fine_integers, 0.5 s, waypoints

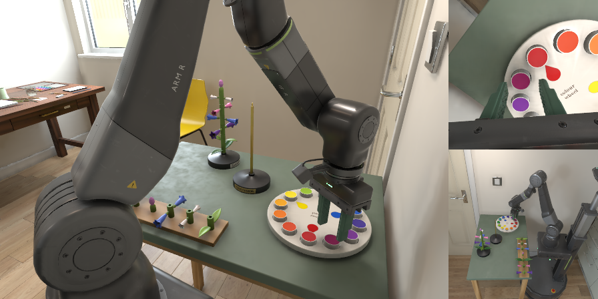R 403 -258 862, 0 0 -100, 58 82 0, 44. Base. Camera -90 -311 1258, 77 48 -43, 51 -86 -3
40252,-25819,86164,-9483,-29935,5,4401,0,0,0

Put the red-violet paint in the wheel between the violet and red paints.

42142,-21190,95164,-9497,-29967,-52,11000,-52,-47,1
